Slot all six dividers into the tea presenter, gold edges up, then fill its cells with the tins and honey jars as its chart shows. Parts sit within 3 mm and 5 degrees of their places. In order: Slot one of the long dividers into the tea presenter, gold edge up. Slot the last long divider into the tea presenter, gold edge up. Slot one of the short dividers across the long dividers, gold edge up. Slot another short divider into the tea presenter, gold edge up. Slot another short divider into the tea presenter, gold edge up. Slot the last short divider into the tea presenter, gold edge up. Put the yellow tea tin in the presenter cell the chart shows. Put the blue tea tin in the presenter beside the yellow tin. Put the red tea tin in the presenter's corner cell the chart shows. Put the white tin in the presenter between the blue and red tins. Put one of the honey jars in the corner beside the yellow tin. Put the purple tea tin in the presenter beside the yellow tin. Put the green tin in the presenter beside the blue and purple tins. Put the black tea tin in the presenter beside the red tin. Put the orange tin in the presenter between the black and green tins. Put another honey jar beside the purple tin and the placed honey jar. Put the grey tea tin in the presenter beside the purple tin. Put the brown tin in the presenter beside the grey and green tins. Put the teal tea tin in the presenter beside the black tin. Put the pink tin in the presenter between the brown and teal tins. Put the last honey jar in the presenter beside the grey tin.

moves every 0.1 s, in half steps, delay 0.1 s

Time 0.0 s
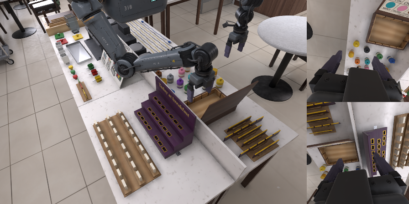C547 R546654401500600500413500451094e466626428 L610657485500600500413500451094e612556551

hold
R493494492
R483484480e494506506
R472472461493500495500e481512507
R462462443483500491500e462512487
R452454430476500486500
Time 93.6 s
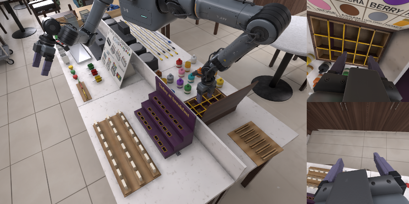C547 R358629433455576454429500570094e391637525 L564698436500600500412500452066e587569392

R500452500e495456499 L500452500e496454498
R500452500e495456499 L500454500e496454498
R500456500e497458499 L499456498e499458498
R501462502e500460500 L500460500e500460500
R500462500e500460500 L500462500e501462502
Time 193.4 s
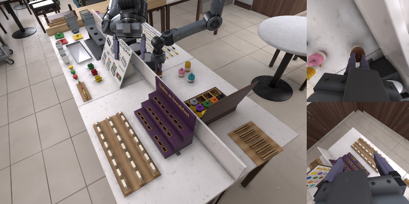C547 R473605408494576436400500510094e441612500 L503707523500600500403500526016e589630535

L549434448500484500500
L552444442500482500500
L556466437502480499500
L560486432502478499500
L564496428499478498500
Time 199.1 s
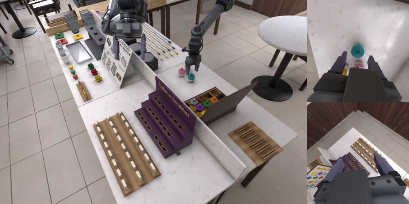C547 R473605408494576436400500510094e441612500 L559709512500600500412500453065e613617572

hold
L500518500500500500460
L500536500500500500460
L498532501500500500460
L501516497
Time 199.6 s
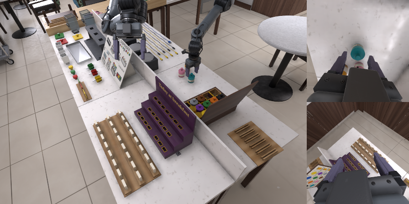C547 R473605408494576436400500510094e441612500 L559714512500600500412500453054e609618572

L502506499500500500460
L500502500500500500460
hold
hold
hold
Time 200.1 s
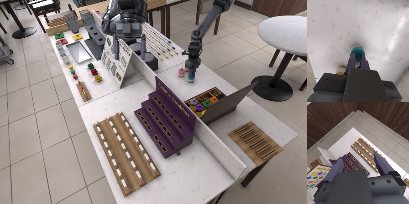C547 R473605408494576436400500510094e441612500 L559715512500600500412500453016e609618572

hold
L500498500
L502492499
L504478495
L511462487
L522448466
L534440448
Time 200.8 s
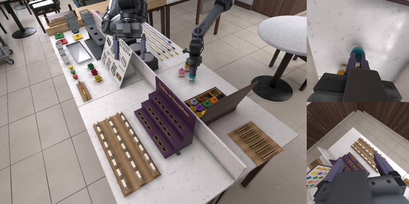C547 R473605408494576436400500510094e441612500 L561709509500600500412500453016e611617572

L543438435
L547442429
L551462421
L556482414
L558492413
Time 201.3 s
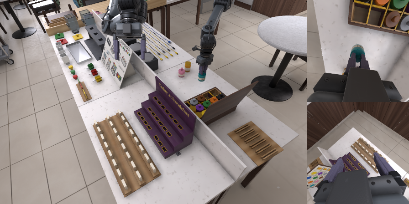C547 R473605408494576436400500510094e441612500 L574695490500600500412500453016e608618572

L558498413
L555506419
L546512432
L532518451
L520524470
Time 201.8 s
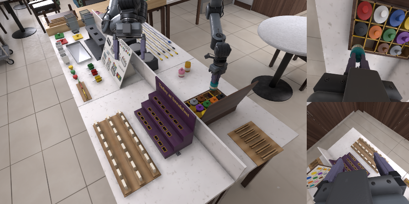C547 R473605408494576435400500510094e441612500 L589697468500600500412500453016e593626557

L509516488
hold
L500500500
hold
L500502500
L500506500
